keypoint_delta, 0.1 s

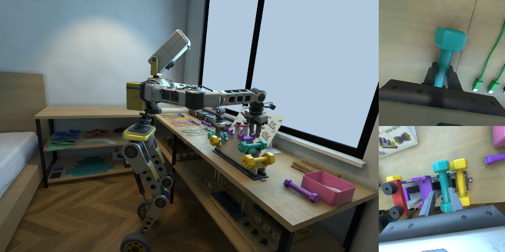R 354 255 921, 19 94 28, 45 17 -87, 32. L 263 450 1454, 0 100 0, -34 0 94, 25. Base. Camera 471, 2 25 97, 100 -8 0

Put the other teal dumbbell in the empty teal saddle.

L500486500508500477492500523 B500500500
